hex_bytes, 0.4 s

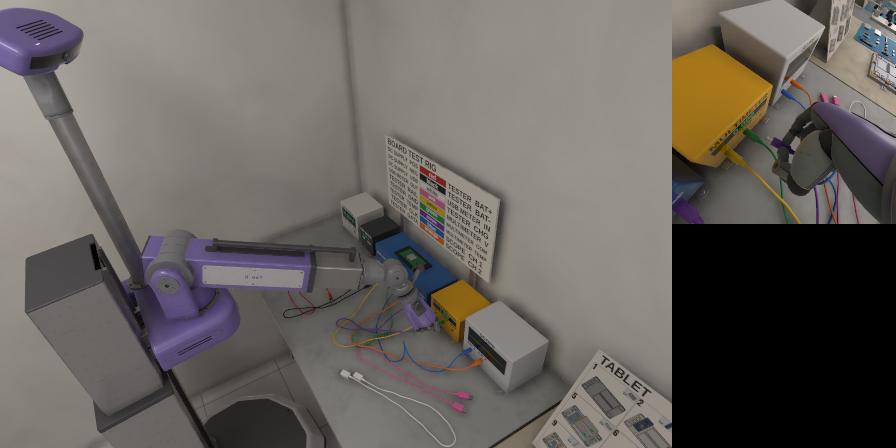R 160 1026 889, 8 93 35, 56 25 -79, 0, tips 18 38 104, 19 56 103, 7 32 70, -8 29 65, -17 31 57. Base. Camera 1098, -7 57 82, 99 12 0

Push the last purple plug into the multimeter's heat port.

85D9CD9927F18348D5FF4800800800800800800800800800800800800800800800800800800
